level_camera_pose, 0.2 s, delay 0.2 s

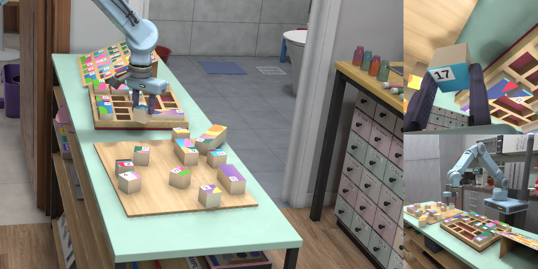R -113 657 1735, 0 100 0, -89 0 46, 38. Base. Camera 763, 4 39 92, 100 -10 0
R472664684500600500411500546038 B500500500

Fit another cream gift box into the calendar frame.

R465664708500600500401500484033
